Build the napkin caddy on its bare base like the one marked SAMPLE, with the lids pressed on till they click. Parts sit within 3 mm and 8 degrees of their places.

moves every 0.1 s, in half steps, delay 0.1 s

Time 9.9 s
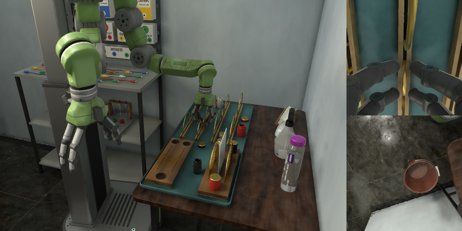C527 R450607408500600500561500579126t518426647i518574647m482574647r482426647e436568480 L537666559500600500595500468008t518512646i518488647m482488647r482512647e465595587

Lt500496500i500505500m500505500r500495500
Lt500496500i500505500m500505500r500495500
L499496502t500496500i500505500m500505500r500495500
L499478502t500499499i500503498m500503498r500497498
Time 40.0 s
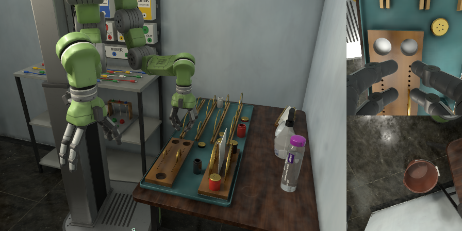C527 R450607408500600501561500579126t518426647i518574647m482574647r482426647e436568480 L512646513500600499595500468014t518515647i518485647m482486646r482515647e464593574

L521494611
L521496611
L521500611
L521504613
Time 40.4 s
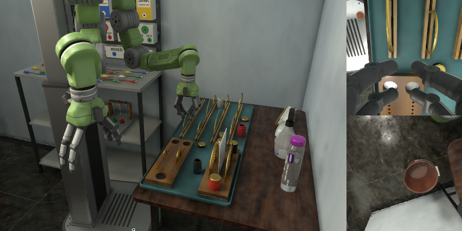C527 R450607408500600501561500579126t518426647i518574647m482574647r482426647e436568480 L517644537500600499595500468014t518515647i518485647m482486646r482515647e458595585

L521508611
L521514611
L520520608
L520530602
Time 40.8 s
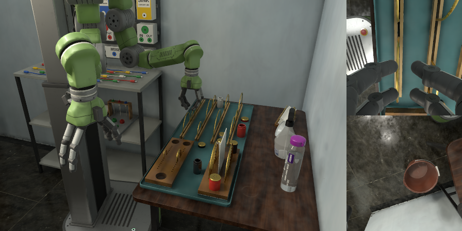C527 R450607408500600501561500579126t518426647i518574647m482574647r482426647e436568480 L521645560500600499595500468014t518515647i518485647m482486646r482515647e452596592

L517546584
L511558562
L505556533
L500548513
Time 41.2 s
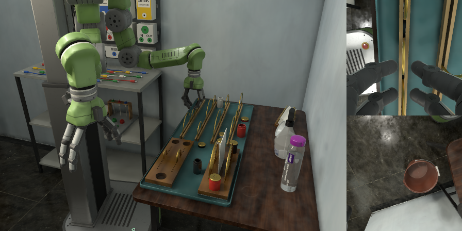C527 R450607408500600500561500579126t518426647i518574647m482574647r482426647e436568480 L525655578499600499595500468014t518515647i518485647m482486646r482515647e450597594

L499528504
hold
hold
L498500501t500497500i500504500m500502500r500497500
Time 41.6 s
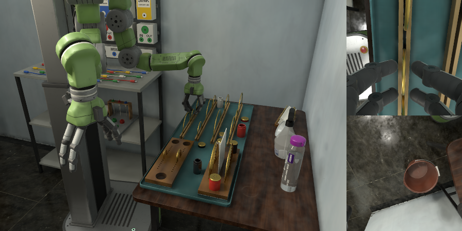C527 R450607408500600500561500579126t518426647i518574647m482574647r482426647e436568480 L525661580500600500595500468014t518515647i518485647m482486646r482515647e450597594

Lt500495500i500506500m500505500r500495500
Lt500495500r500495500
Lt500495500i500506500m500505500r500495500
Lt500495500i500506500m500505500r500495500
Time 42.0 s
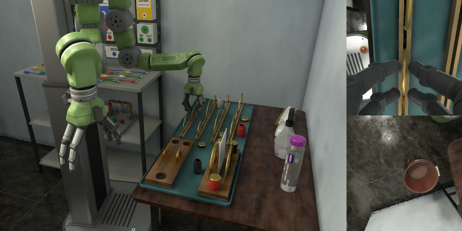C527 R450607408500600500561500579126t518426647i518574647m482574647r482426647e436568480 L525661580500600500595500468006t518511647i518489647m482489647r482511647e449597594

Lt500495500i500506500m500505500r500495500
Lt500498499i500503498m500501499r500498499
Lt500495497i500508496m500506497r500494497
L499496502
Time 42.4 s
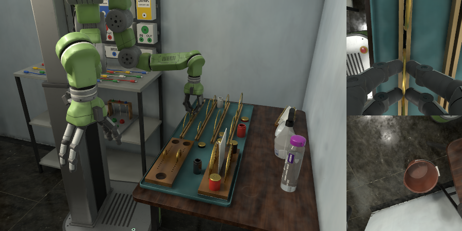C527 R450607408500600500561500579126t518426647i518574647m482574647r482426647e436568480 L525661580500600500595500468001t518508648i518491648m482491647r482508647e449597594

L499478502
L498454499
L496428493
L492410483
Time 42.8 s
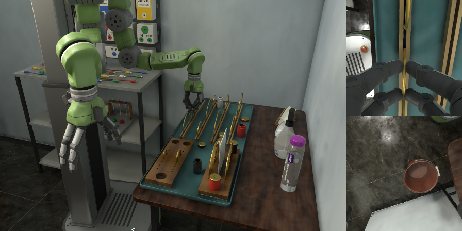C527 R450607408500600500561500579126t518426647i518574647m482574647r482426647e436568480 L525656580500600500595500468000t518508647i518492647m482492646r482508647e449597594

L487412461
L479422437
L471438421
L470452412
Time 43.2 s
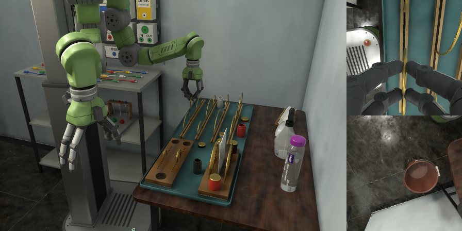C527 R450607408500600500561500579126t518426647i518574647m482574647r482426647e436568480 L522638571500600500595500468000t518508647i518492647m482492646r482508647e451595593

L468464405
L466472402
L467480400
L465486400
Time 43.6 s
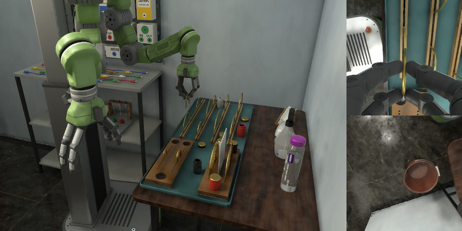C527 R450607408500600500561500579126t518426647i518574647m482574647r482426647e436568480 L516630551500600501595500468000t518508647i518492647m482492646r482508647e455593590

L465494400
L465500400
L465506400
L464512402
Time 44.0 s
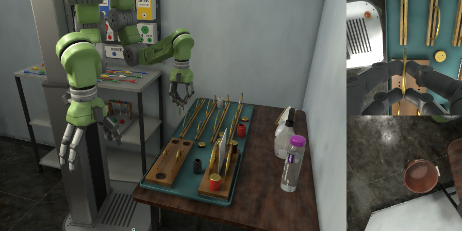C527 R450607408500600500561500579126t518426647i518574647m482574647r482426647e436568480 L509628528500600501595500468000t518508647i518492647m482492646r482508647e459592581

L466520404
L466528404
L467538409
L471550416
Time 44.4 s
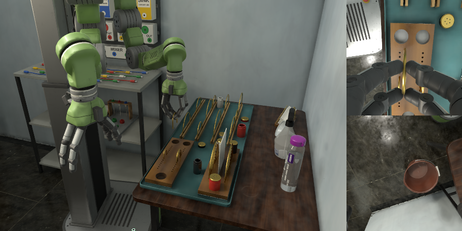C527 R450607408500600500561500579126t518426647i518574647m482574647r482426647e436568480 L501633507500600501595501468000t518508647i518492647m482492646r482508647e463591569

L475566430
L480576448
L488570471
L495556490
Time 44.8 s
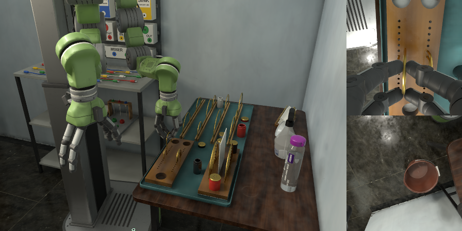C527 R450607408500600500561500579126t518426647i518574647m482574647r482426647e436568480 L496646491500600502595501468000t518508647i518492647m482492646r482508647e464589560

L498530499e499494502
L499510502
hold
hold
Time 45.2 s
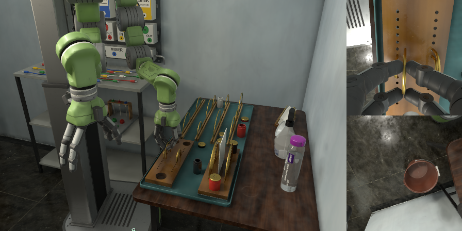C527 R450607408500600500561500579126t518426647i518574647m482574647r482426647e436567480 L496654489500600500595500468000t518508647i518492647m482492646r482508647e464588559

L488496505
L479498508
L481500507
hold
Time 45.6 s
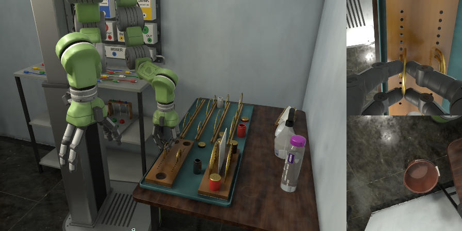C527 R450607408500600501561500579126t518426647i518574647m482574647r482426647e436567480 L494654490500600500595500468000t518508647i518492647m482492646r482508647e462589561

hold
hold
hold
L499502502
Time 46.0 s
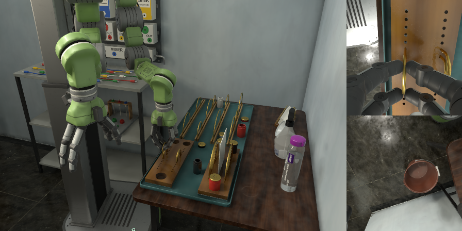C527 R450607408500600500561500579126t518426647i518574647m482574647r482426647e436567480 L493654490500600500595500468000t518508647i518492647m482492646r482508647e462590561

L499504502
L499504502
L499502502
L499502502
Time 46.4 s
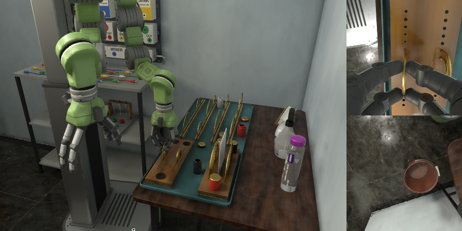C527 R450607408500600500561500579126t518426647i518574647m482574647r482426647e436567480 L493655490500600500595500468000t518508647i518492647m482492646r482508647e462590561

hold
hold
hold
L498506501
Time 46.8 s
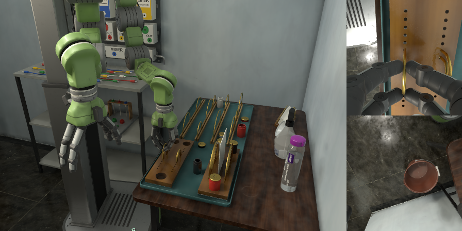C527 R450607408500600500561500579126t518426647i518574647m482574647r482426647e436567480 L493656490500600500595500468000t518508647i518492647m482492646r482508646e462590561

L498512501
L499514504
L499514502
L499508502
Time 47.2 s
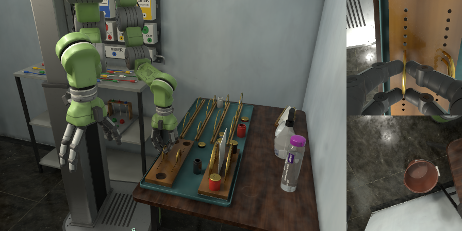C527 R450607408500600500561500579126t518426647i518574647m482574647r482426647e436567480 L493658490500600500595500468000t518508647i518492647m482492646r482508646e462590561

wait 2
Lt500498499i500504498m500503499r500498499
Lt500499500i500501500m500501500r500499500
Lt500501500i500499500m500499500r500501500
Lt500502500i500498500m500498500r500502500
L498500501t500502500i500498500m500497500r500502500
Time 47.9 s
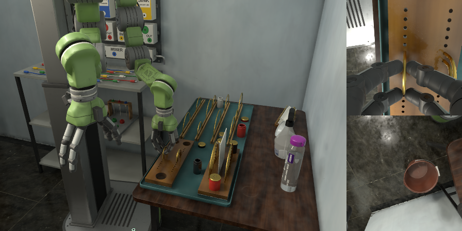C527 R450607408500600500561500579126t518426647i518574647m482574647r482426647e436567480 L493659490500600500595500468003t518509647i518491648m482491647r482509647e462589561

Lt500503500i500497500m500497500r500503500
Lt500505500i500494500m500495500r500505500
hold
Li500497499
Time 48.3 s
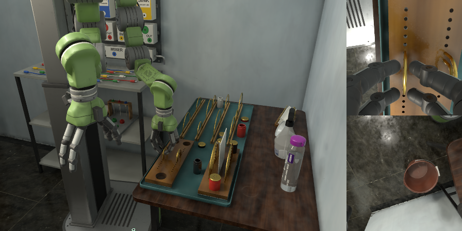C527 R450607408500600500561500579126t518426647i518574647m482574647r482426647e436567480 L493659490500600500595500468011t518513647i518487647m482487647r482513647e462589561

hold
L499488502
L499470502
L505460512
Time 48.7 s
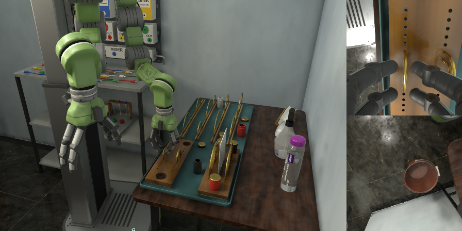C527 R450607408500600500561500579126t518426647i518574647m482574647r482426647e436567480 L493657490500600500595500468014t518515647i518485647m482485647r482515647e462589561

L515460525499500498500
L531468545499500496500
L546476564500500494500
L554482577498500493500
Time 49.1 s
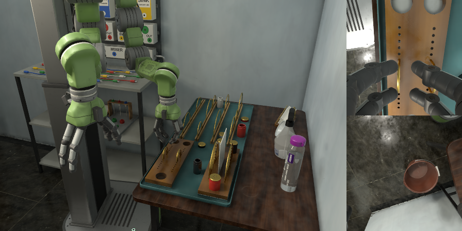C527 R450607408500600501561500579126t518426647i518574647m482574647r482426647e436567480 L498650497502600499595498468014t518515647i518485647m482485647r482515647e462591565

L557486582498500493500
L559492582498500493500
L559496582500500494500
L557500582500500492500
